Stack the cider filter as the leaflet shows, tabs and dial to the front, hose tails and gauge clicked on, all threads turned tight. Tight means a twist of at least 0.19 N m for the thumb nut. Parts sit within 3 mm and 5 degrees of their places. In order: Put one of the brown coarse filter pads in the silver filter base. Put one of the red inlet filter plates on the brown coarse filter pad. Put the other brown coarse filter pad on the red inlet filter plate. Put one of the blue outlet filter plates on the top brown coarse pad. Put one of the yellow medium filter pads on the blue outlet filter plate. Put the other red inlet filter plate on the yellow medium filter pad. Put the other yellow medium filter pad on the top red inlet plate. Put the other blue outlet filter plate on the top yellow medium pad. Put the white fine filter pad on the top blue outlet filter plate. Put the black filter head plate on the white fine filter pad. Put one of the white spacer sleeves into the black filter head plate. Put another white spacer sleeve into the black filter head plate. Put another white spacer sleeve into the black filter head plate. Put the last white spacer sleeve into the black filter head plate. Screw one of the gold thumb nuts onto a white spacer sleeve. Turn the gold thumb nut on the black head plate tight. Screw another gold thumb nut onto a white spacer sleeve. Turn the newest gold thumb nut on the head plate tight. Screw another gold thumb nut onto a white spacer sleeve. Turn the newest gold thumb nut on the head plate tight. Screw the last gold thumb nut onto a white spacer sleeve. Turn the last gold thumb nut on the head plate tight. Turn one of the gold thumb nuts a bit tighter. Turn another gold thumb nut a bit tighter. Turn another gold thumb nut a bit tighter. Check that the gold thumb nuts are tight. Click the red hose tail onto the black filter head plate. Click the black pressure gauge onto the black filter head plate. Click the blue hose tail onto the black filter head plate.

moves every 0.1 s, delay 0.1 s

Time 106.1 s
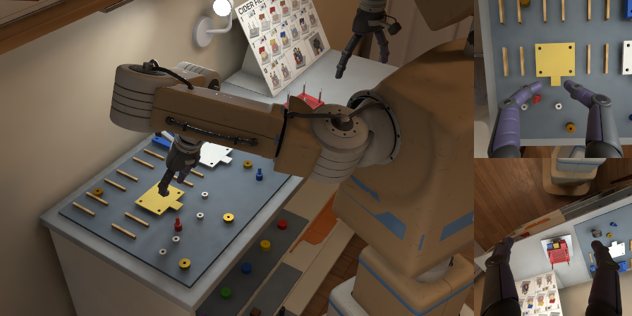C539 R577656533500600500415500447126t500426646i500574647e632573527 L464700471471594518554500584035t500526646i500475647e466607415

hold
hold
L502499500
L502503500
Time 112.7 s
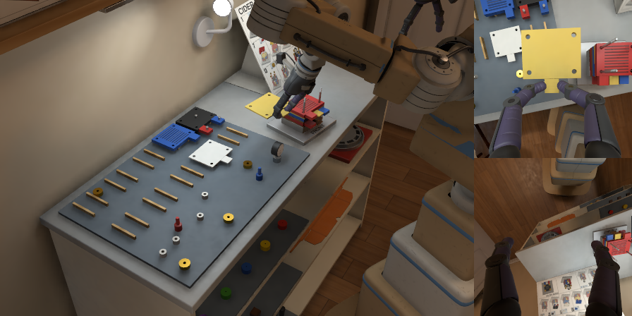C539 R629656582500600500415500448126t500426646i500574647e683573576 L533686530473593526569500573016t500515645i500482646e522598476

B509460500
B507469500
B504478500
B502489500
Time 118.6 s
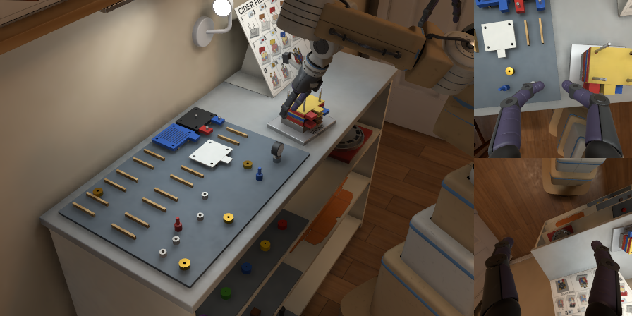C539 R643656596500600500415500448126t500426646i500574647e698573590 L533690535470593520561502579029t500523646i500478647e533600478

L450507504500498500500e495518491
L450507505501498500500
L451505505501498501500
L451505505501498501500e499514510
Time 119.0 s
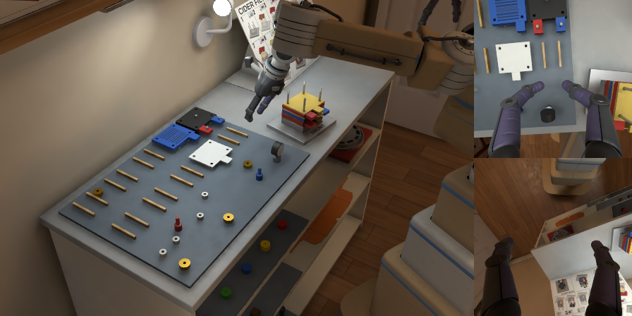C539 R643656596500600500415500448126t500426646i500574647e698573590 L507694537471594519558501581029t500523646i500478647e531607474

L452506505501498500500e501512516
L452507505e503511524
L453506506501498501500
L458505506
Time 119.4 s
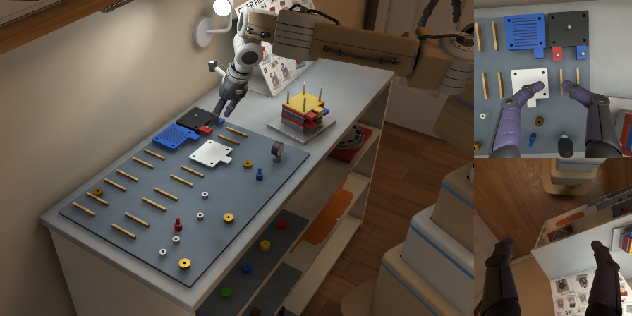C539 R643656596500600500415500448126t500426646i500574647e698573590 L488697538472594519556500583029t500523646i500478647e531611480

L469504505500499501500
L481501504
L492499503
hold
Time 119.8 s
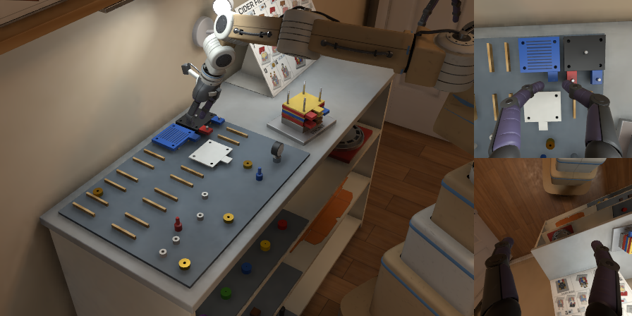C539 R643656597500600500415500448126t500426646i500574647e698573591 L473700540472594518555500584029t500523646i500478647e536618494

hold
L503498499
hold
hold
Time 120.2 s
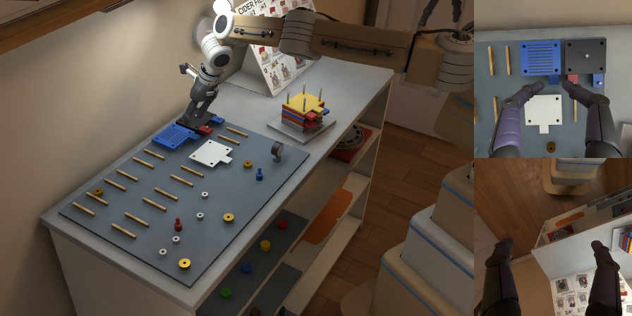C539 R643656596500600500415500448126t500426646i500574647e698572591 L472700540471594518555500584029t500523646i500478647e536619496

L504498499
L505497499
hold
hold
hold
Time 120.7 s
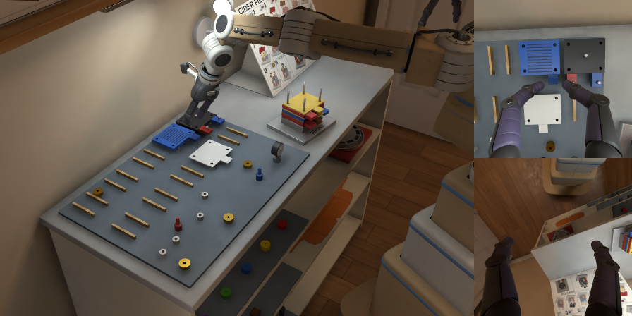C539 R643656596500600500415500448126t500426646i500574647e698573591 L472700540471594518555500584029t500523646i500478647e536618495

L503503498
L503510498
L503519498
L502525498
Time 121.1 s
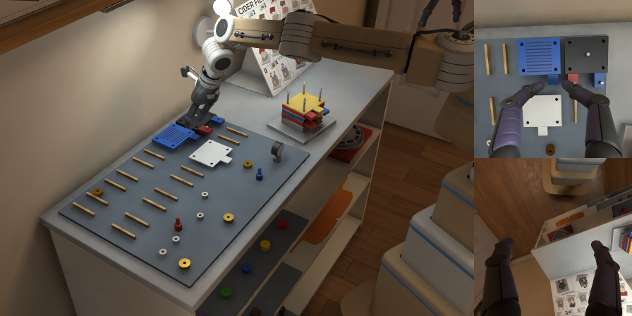C539 R643656596500600500415500448126t500426646i500574647e698573591 L472703540471594518555500584029t500523646i500478647e536620495

L502525499
L503518499
L503512499e504514505
L503507499e503510503
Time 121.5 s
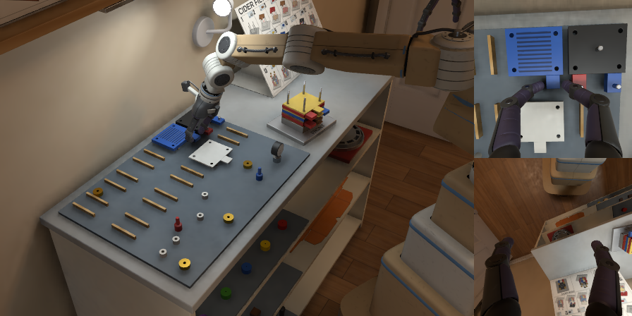C539 R643656597500600500415500448126t500426646i500574647e698573591 L472714540471594518554500584029t500523646i500478647e539629499

Le503507504
L503499498
hold
hold
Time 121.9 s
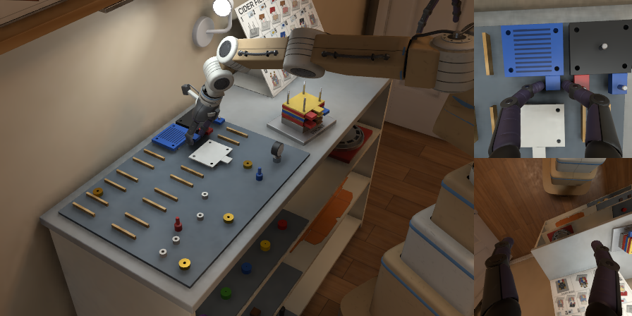C539 R643656596500600500415500448126t500426646i500574647e698573590 L472716540471594518555500584029t500523646i500478647e539631500

Lt500495500i500505500
hold
Lt500495500i500505500
Lt500499500i500502500
Lt500485494i500521491
Lt500472485i500540476
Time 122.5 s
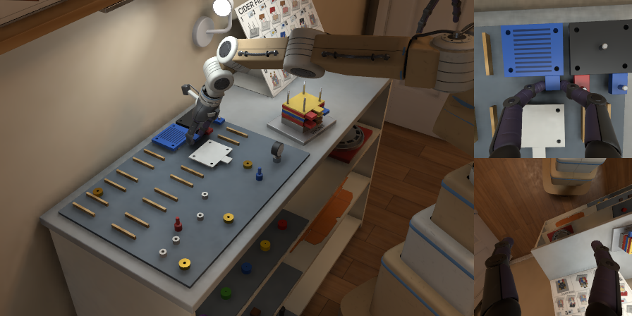C539 R643656596500600500415500448126t500426646i500574647e698573590 L472716540471594518555500584021t500519647i500481647e539631499

Lt500462476i500550461
Lt500464477i500549462
Li500550463
Lt500465478
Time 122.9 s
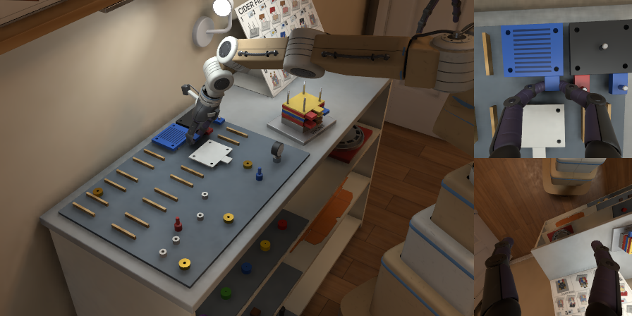C539 R643656596500600500415500448126t500426646i500574647e698573590 L472716540471594518555500584016t500516645i500483646e539631499

Li500550462
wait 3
L503497498
hold
L504497498
L504497498
hold
L503494498
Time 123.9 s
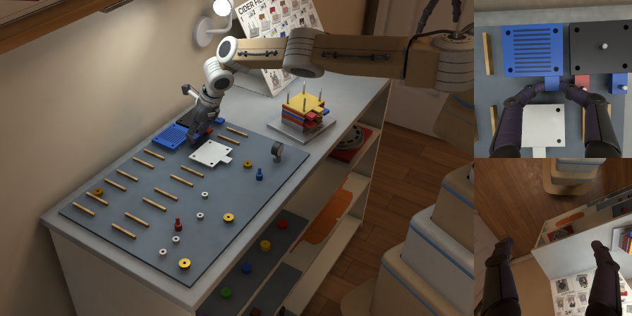C539 R643656596500600500415500448126t500426646i500574647e698573590 L472715540471594518555500584016t500516645i500483646e539630499

L503489498
L503481498
L504473498
L507464497
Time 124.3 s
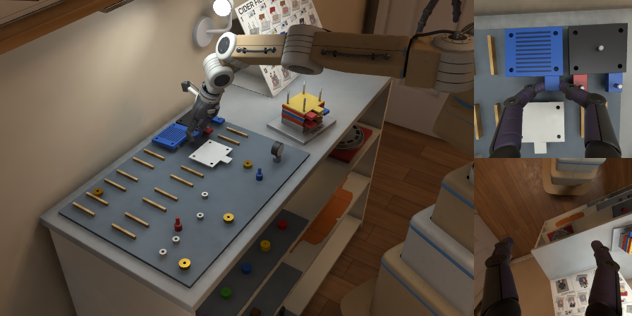C539 R643656596500600500415500448126t500426646i500574647e698573590 L472712540471594518555500584016t500516645i500483646e538627497

L512456495
L522460490501501500500
L535473484501504501500e487483450
L544482482501506501500
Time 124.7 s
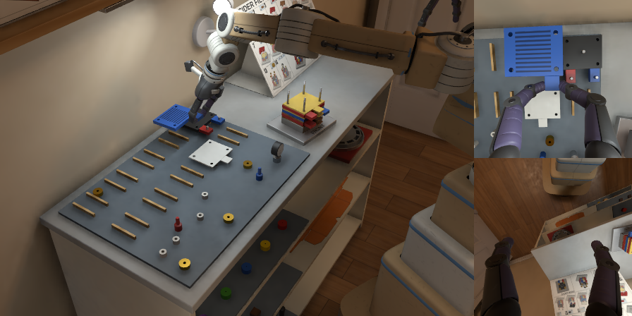C539 R643656597500600500415500448126t500426646i500574647e698573590 L477696538471594519555500583016t500516645i500483646e533613485

L547486481502505502500
L549490481502505501500
L551490481501505501500
L552491483501506501500
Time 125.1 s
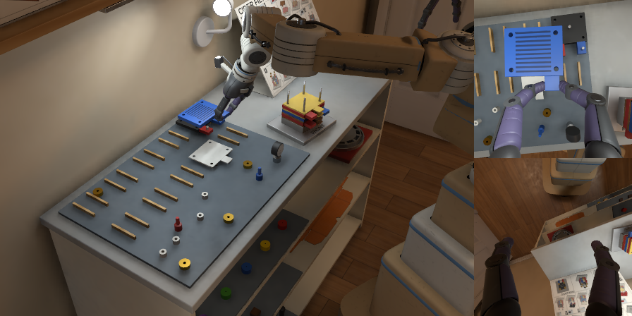C539 R643656596500600500415500448126t500426646i500574647e698573591 L496690531469592524562500579016t500516645i500483646e530611463

L552492488501506501500e502498485
L553493495501505501500e501495497
L553494503e499491514
L552494512500501500500e499487533
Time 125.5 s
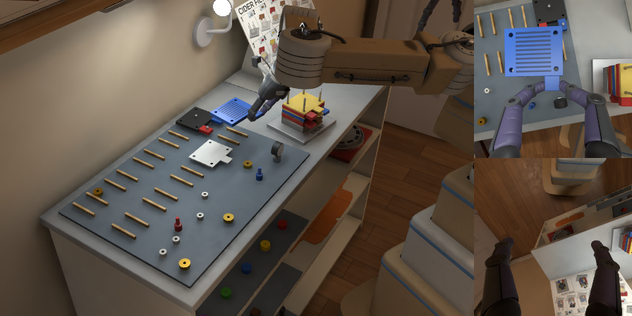C539 R644656596500600500415500448126t500426646i500574647e698573590 L517687526468590529568500573016t500516645i500483646e531610455

L550496521e502480549
L546497526e509474559
L544497529e515476562
L541498530e519483559
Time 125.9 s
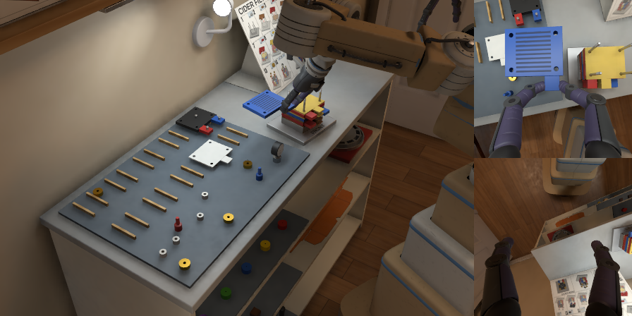C539 R643656597500600500415500448126t500426646i500574647e698573590 L538685534468590530568500573016t500516645i500483646e532602474

L537498528e522484551
L531498523e522485540
L521497515e516492525
L512498507e508497512
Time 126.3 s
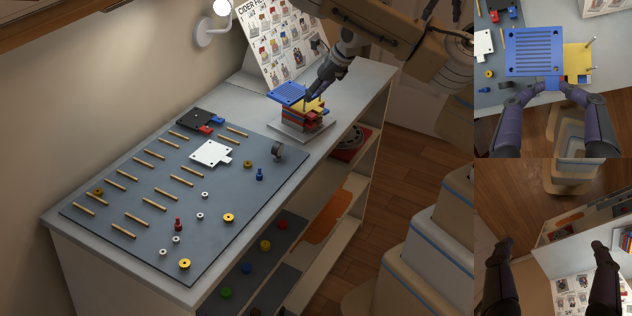C539 R644656597500600500415500448126t500426646i500574647e698573590 L554685547468590529568500573016t500516645i500483646e543593499

hold
hold
hold
hold
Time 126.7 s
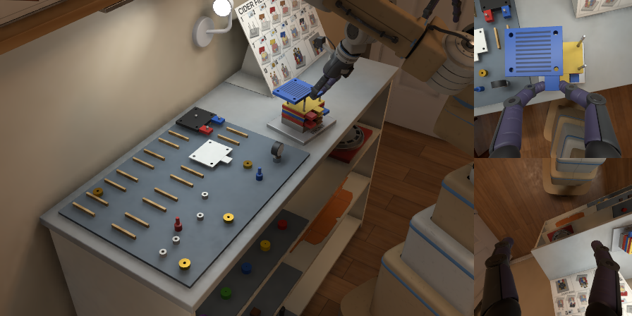C539 R644656596500600500415500448126t500426646i500574647e698573590 L556685548469590529568500573016t500516645i500483646e544593500

hold
Lt500466479i500550461
L500499501
L499499501
L500499500
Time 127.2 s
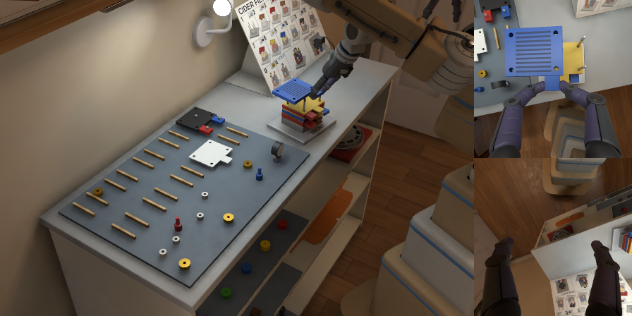C539 R644656596500600500415500448126t500426646i500574647e698573590 L555685549469590529568500573016t500516645i500483646e544593500

hold
hold
L504499502
L507499506
L512499513499500501500
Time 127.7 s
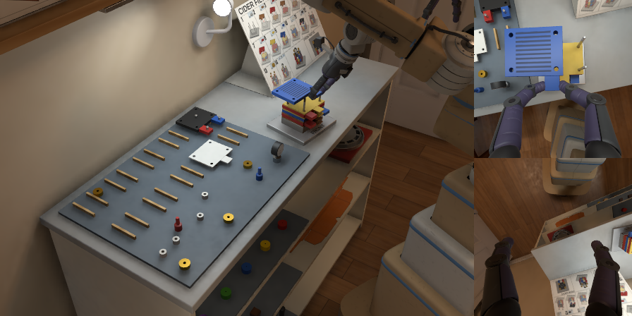C539 R643656596500600500415500448126t500426646i500574647e698573590 L556685549469590529568500573016t500516645i500483646e544593500

L515500517498499501500
L517501519
L516501518499500501500
L512501513
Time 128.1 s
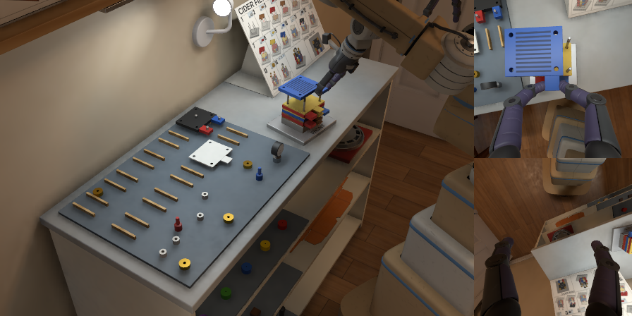C539 R644656597500600500415500448126t500426646i500574647e698573590 L562686557468591527568502573016t500516645i500483646e552594512

L508502507
L504503503500500500500
L501504500
L500502499
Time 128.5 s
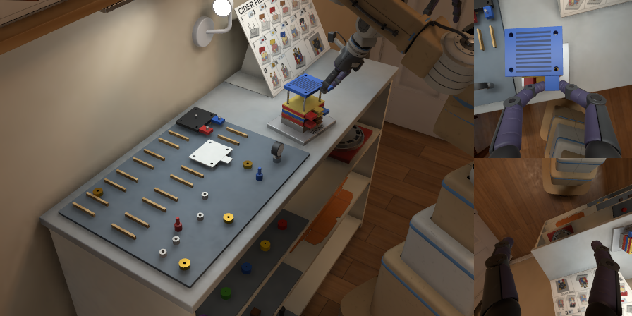C539 R644656597500600500415500448126t500426646i500574647e698573590 L565688561467591526568503573016t500516645i500483646e554595514

hold
hold
L501499499
L501500499
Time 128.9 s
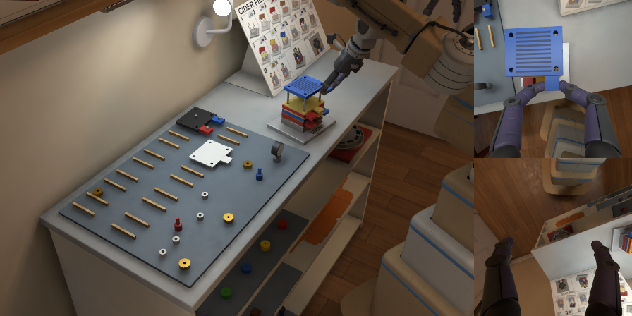C539 R644656597500600500415500448126t500426646i500574647e698573590 L564689561467591526568503573016t500516645i500483646e554596514

L501502499
L501504499
L501506499
L501509499
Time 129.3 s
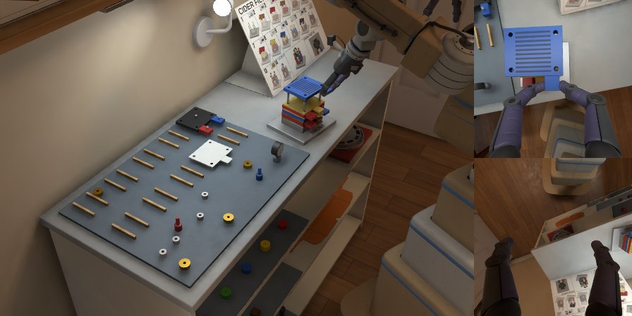C539 R644656597500600500415500448126t500426646i500574647e698573590 L564690561467591526568503573016t500516645i500483646e554597515

L501514499
L501517499
L501514499
L501508499t500473486i500542473
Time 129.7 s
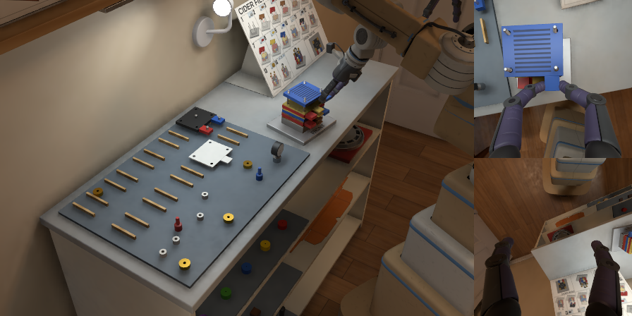C539 R644656597500600500415500448126t500426646i500574647e698573590 L564697561467591526568503573016t500516645i500483646e554603517

L501503499t500490496i500516494
Lt500501500i500499500
Lt500503500i500497500
Lt500504500i500496500
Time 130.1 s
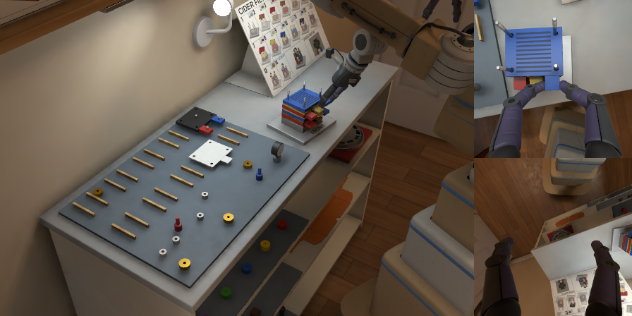C539 R644656596500600500415500448126t500426646i500574647e698573590 L564699561467591526568503573019t500517645i500482646e554603517

Lt500506500i500494500
Lt500506501i500493501
Li500492501
hold
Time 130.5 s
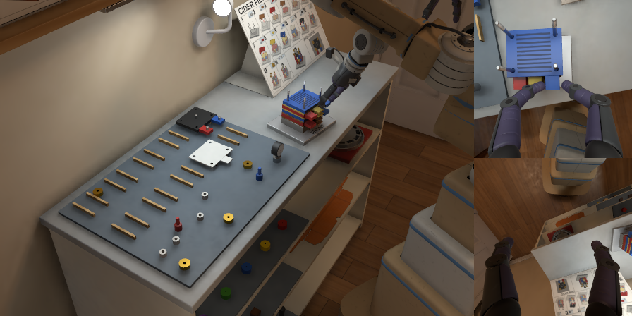C539 R644656597500600500415500448126t500426646i500574647e698573590 L564699561467591526568503573028t500524645i500479646e554603517

Li500492501
hold
Li500493502
hold
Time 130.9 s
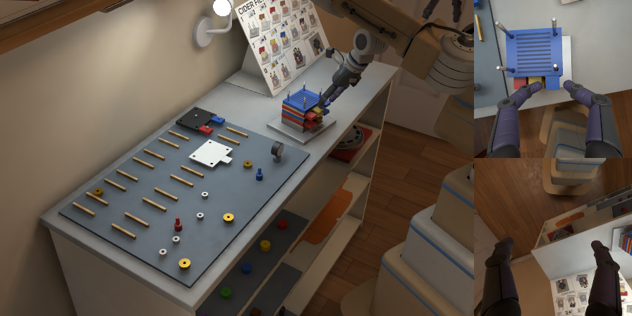C539 R644656597500600500415500448126t500426646i500574647e698573590 L564699561467591526568503573035t500525646i500474646e554603517

L501498498
L504493496
L506487492500499500500
L502482481i500502500e497484492
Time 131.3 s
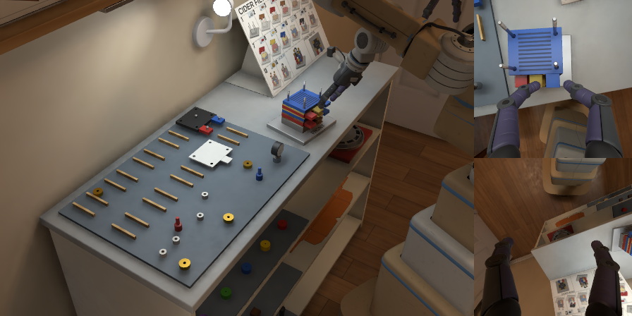C539 R644656597500600500415500448126t500426646i500574647e698573590 L566696559467591526567503574038t500525646i500470648e554601517

L494479470500498500500i500504499e490479482
L484482461500497500500e485476473
L476487458500497500500i500503499e480482466
L469491459499497500500e474491458
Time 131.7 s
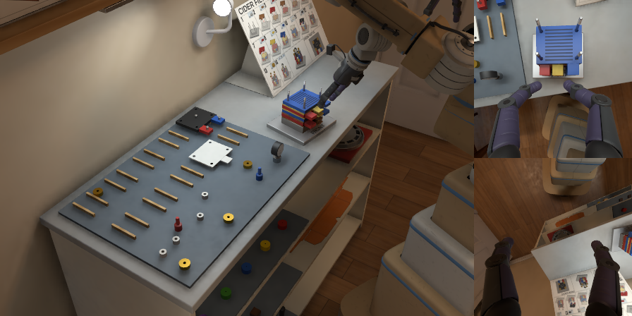C539 R644656596500600500415500448126t500426646i500574647e698573590 L561690546466591526566503575035t500526646i500474647e550594510

L464494462499497500500e469502450
L460499468499497499500e469513444
L456502474499497499500
L454506481499497499500
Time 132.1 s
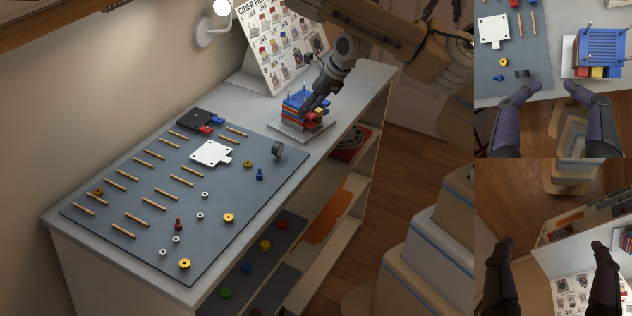C539 R643656596500600500415500448126t500426646i500574647e698573590 L544689531467591524562502578034t500526646i500475646e538594488

L453508485499497498500e486525452
L453509487500497498500e490530456
L453509487500497499500e495525467
L452510487499498499500e498520474
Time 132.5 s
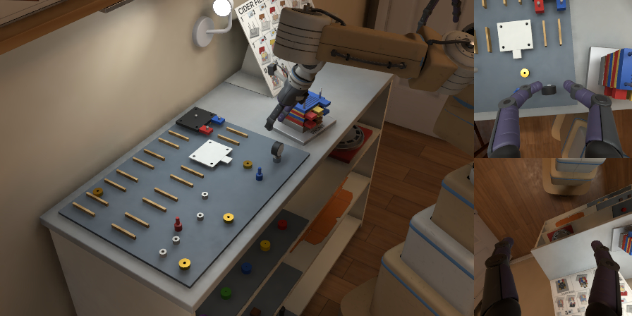C539 R643656596500600500415500448126t500426646i500574647e698573590 L523693524469593521559501581034t500526646i500475646e531605465

L452509488500498499500e499517482
L455509488500498499500
L457508488500498499500
L468506492500498500500
